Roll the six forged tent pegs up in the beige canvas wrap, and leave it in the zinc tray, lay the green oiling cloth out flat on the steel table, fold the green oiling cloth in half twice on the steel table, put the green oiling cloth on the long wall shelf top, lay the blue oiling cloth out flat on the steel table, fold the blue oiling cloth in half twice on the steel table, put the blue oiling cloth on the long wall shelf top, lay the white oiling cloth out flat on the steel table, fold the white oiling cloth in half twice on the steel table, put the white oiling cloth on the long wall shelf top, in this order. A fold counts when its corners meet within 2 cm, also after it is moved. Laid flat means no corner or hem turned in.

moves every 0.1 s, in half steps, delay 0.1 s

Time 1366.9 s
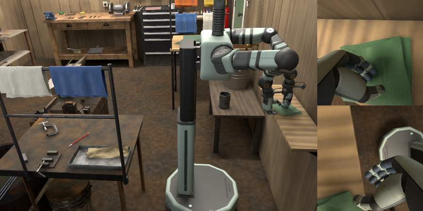C528 R652683570578550537455587479035t512516604i518564605m503563606r489564603e622594510 L676697598470587460449450430021t513477605i518442606m503444605r490444602e656606649

L498462508499484498500
L500458512499482498500
L500466512500486500500
L499478507500492500500e497482499
L500488504
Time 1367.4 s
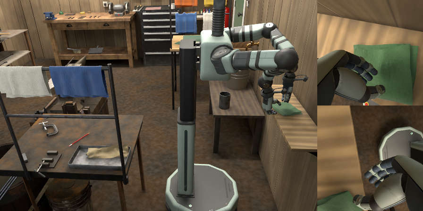C528 R652683570578550537455587479035t512516604i518564605m503563606r489564603e622594510 L677687600476587456458450424020t513477605i518444606m503444605r490444602e655599651

hold
hold
hold
L497498502500502500500t500501500m500499501r500499500
L497500502501506497500t500502500i500499500
L498500504503512494500t500503500i500497500m500497500r500497500
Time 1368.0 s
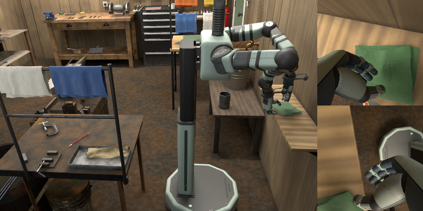C528 R652683570578550537455587479035t512516604i518564605m503563606r489564603e622594510 L677687600476587456458450424021t513477605i518444606m503444605r490444602e655598651

L498500504507518492500t500501500i500499500m500499500r500499500
L498500504507522489500t500504500i500497500m500496500r500497500
L498502504509524488500t500501500i500499500m500499500r500499500
L498504504511526487500t500504500i500496500m500496500r500496500
L498504504511528487500t500501500i500499500m501500500r500499500
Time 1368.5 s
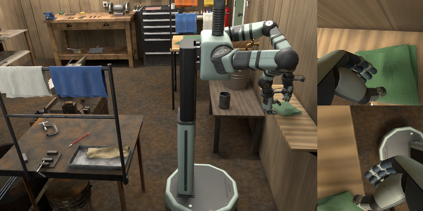C528 R652683570578550537455587479035t512516604i518564605m503563606r489564603e622594510 L677687601477591465442459430028t513480605i518441606m503440605r490440602e654596648

L498506505508526486500t500504500i500497500m500497500r500497500
L497506506508526486500t500501500i499500500m500499500r500499500
L496508505508526486500t500504500i500496500m500496500r500496500
L498508504508526486500t500501500i500499500m500499500r500499500
L498508504511526487500t500504500i500496500m500497500r500497500
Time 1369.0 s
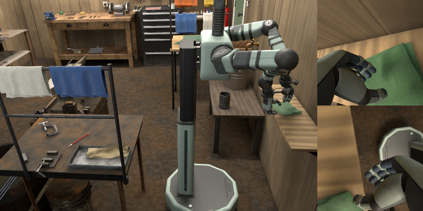C528 R652683570578550537455587479035t512516604i518564605m503563606r489564603e622594510 L677690602483596480420474446035t512484605i518437606m504437605r490436602e652594644

L498510504511528487500t500506500i500494500m500494500r500494500
L496514505509526488500t500509500i500491500m500491500r500491500
L496516505508526486500
L496518505508526486500t500505500
L496518505509526488500
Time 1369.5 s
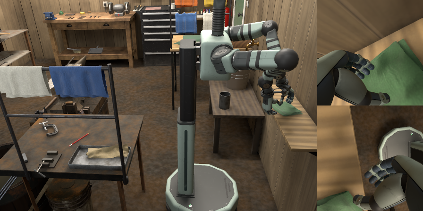C528 R652683570578550537455587479035t512516604i518564605m503563606r489564603e622594510 L677694603492599492407489466053t512493605i518428606m503428605r489427602e650595639

L496518505507524489500e503524494
L498518504507520489500e508532502
L498512504505514493500
L498506504502508496500
L497502502501504497500
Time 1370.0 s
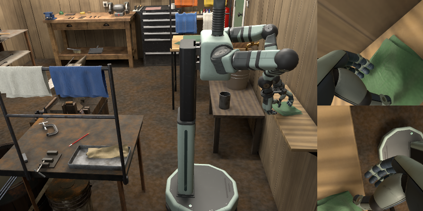C528 R652683570578550537455587479035t512516604i518564605m503563606r489564603e622594510 L677698604499600499402499482055t512495605i518427606m503427605r489427602e651599639

hold
hold
hold
L499500503
L499502503
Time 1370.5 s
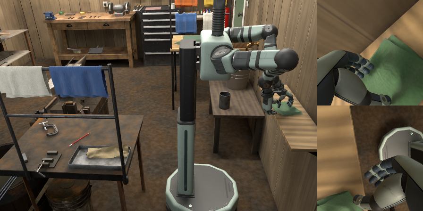C528 R652683570578550537455587479035t512516604i518564605m503563606r489564603e622594510 L677699604500600500401500484055t512495605i518427606m503427605r489427602e651599638

L499506503
L497508502
L497510502
L498510501
L499508503
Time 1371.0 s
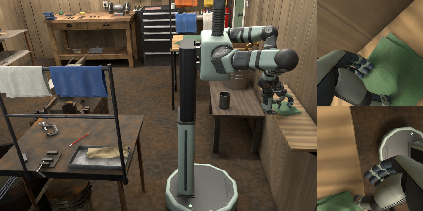C528 R652683570578550537455587479035t512516604i518564605m503563606r489564603e622594510 L677701604500600500401500484055t512495605i518427606m503427605r489427602e651601638

hold
L498504504500500500500m500499500
hold
L498504504500504500500t501499500e504506507
L498504504500508500500i500499499e509512516
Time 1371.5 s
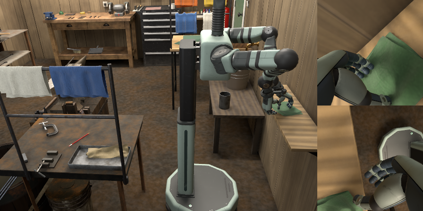C528 R652683570579550537455587479035t512516604i518564605m503563606r489564603e622594510 L677701604501600500401501484055t512495605i518427606m503427605r489427602e651601638

L497504502500516500500e512512525
L497504502500522500500
L498504504500526500500t499499499m500499500
L496504505500528500500m500498500
L495504503500528500500t498499500
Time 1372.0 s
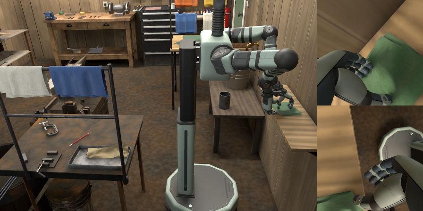C528 R652683570579550537455587479035t512516604i518564605m503563606r489564603e622594510 L676701604501600500400501504055t514494604i518426605m503427605r489427602e653601644

L495504503500526500500t497499500i500500501
L495504503500526500500t497500500
L496504505500528500500t497500500i500501501m501499501
L496504505500528500500m501500501
L496504505501526502500i500502500
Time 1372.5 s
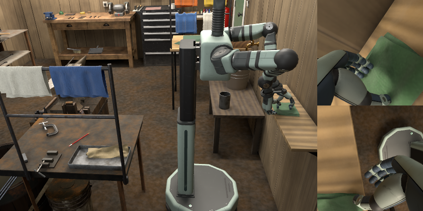C528 R652683570579550537455587479035t512516604i518564605m503563606r489564603e622594510 L676701604502600499404502528056t513494604i518426606m503426605r489427602e655598650

L497504502501524502500e502490515
L495504503498522501500t498501501
L495504503498516501500
L495504503501510502500
hold
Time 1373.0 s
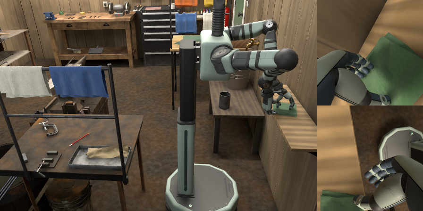C528 R652683570578550537455587479035t512516604i518564605m503563606r489564603e622594510 L676701604502600499409502542055t512494605i517427606m504427605r489427602e655595653

Lt500497500i500502500m500502500r500502500
Lt501489499i500507500m500504500r500505500
Lt502480497i500511499m500506499
Lt502480497i500511499m500507499r500504500
Li500510499m500509499r500506500
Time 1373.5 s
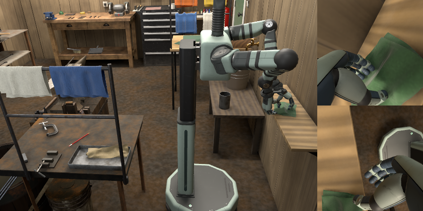C528 R652683570579550537455587479035t512516604i518564605m503563606r489564603e622594510 L676701604501600500410501543037t513482604i517434605m503431605r490431602e655595653

Lt500496500m500507500r500509500
Lt499501501m500506500r500509500
Lt499503501r500508500
Lt499503501m500503501r500505500
Lt499504501r500504500
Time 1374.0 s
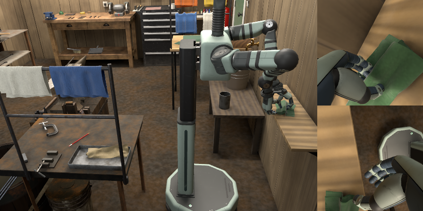C528 R652683570579550537455587479035t512516604i518564605m503563606r489564603e622594510 L676701604501600499410502543023t513476603i517441604m503440605r490444602e655595653

Li500501501
Li500500501
Lt500507501i500495501m500496501r500495500
Lt500514501i500488500m500489500r500488501
Lt500518500i500484500m500485500r500483500
Lt500517500i500485500m500486500
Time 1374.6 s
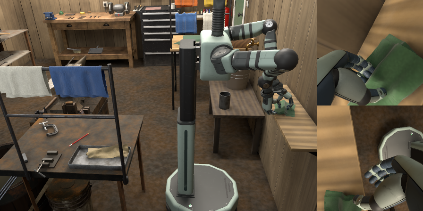C528 R652683570579550537455587479035t512516604i518564605m503563606r489564603e622594510 L676701604501600499410502543043t513487605i517432605m503432605r489434603e655595653

Lt500514499i500489499m500490499r500490499
Lt500510499i500492499m500493499
Lm500494500
Lt500506500
Lt500504500i501499500m500497501
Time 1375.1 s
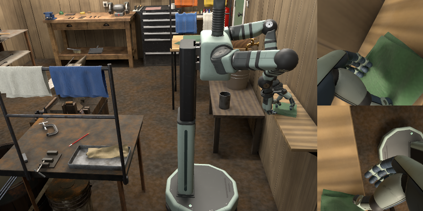C528 R652683570578550537455587479035t512516604i518564605m503563606r489564603e622594510 L676701604501600500410501543065t513499604i517421605m503423604r489425602e655595653

Lt500499501i500502501m500499501r500501500
L499502503t500489501i500507501m500503501r500505500
Lt501479500i500513501m500506501
Lt502470497i500517500m500508500
Lt502475496i500514499m500508499r500502500
Lt501485496i500512498m500510499r500505500
